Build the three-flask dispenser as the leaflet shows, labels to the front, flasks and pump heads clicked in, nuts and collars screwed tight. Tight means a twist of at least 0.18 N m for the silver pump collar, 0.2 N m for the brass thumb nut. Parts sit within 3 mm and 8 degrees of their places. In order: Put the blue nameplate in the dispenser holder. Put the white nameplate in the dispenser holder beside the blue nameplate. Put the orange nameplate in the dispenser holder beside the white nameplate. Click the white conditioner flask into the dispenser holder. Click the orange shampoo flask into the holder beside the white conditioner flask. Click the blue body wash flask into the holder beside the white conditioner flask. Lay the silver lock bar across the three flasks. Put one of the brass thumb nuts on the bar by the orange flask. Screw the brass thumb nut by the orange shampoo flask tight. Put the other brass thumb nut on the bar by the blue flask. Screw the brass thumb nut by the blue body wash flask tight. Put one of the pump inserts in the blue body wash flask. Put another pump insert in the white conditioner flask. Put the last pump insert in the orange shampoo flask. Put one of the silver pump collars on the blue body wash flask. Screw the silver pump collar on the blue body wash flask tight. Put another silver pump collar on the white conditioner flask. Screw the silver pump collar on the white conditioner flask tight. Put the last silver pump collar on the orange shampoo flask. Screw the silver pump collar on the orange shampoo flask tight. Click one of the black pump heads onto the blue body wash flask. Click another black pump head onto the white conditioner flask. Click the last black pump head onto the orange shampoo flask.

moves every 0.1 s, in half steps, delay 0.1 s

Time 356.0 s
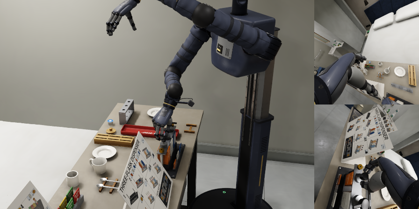C526 R505747670496600504442501419033t516523624i524572626m506572626r490542557l478541552e519709768 L461623689500600500590500545096t515512623i521394624m504394625r487393622l472396602e545600653

Rr500499504l501498506
Rr500500503
R500496500r500500502l500500503
R500478500r500500502l500500502
R503458503r500500502
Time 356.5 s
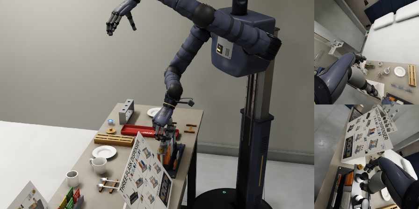C526 R505746670496600505442501419040t515519624i524574626m506575626r490540563l478540558e519709768 L461623689500600500590500545096t515512623i521394624m504394625r487393622l472396602e545600653

R520440517r500500502e486492507
R540432534r500500502e491494516
R557434548e499500523
R563442553
R553458545
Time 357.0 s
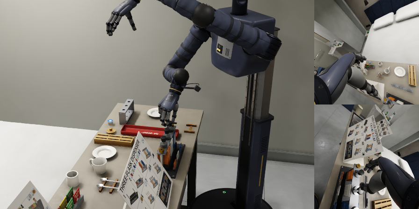C526 R512732676496600504442501419040t515519624i524574626m506575626r490540566l478539559e517707770 L461623688500600500590500545096t515512623i521394624m504394625r487393622l472396602e545600653

R535472530
R517486514
hold
hold
hold
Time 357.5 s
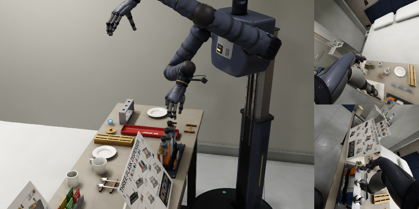C526 R520725683496600504442501419040t515519624i524574626m506575626r490540566l478539559e518708773 L461623688500600500590500545096t515512623i521394624m504394625r487393622l472396602e545600653

hold
hold
hold
hold
hold
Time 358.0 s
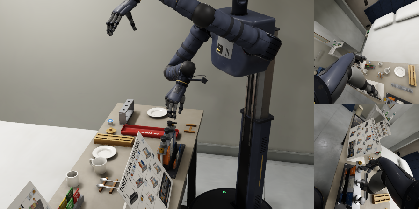C526 R520725683496600504442501419040t515519624i524574626m506575626r490540566l478539559e518708773 L461623689500600500590500545096t515512623i521394624m504394625r487393622l472396602e545600653

hold
hold
hold
hold
hold
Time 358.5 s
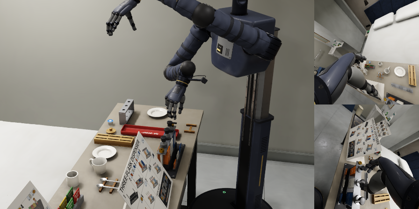C526 R520725683496600504442501419040t515519624i524574626m506575626r490540566l478539559e518708773 L461623689500600500590500545096t515512623i521394624m504394625r487393622l472396602e545600653

done
